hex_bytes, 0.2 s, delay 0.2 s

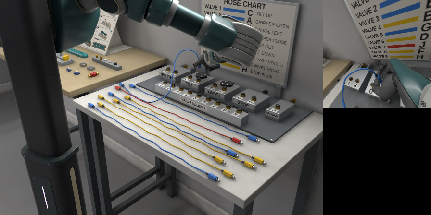R 138 485 1310, -58 61 54, 68 1 73, 1, tips 18 36 105, 19 58 108, 6 45 63, -10 43 56, -22 42 51. Base. Camera 600, -1 46 89, 100 2 0

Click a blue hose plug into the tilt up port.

8027FC804800800800FFF7F37B482D7ED84082E800800800800800800800800800800800800
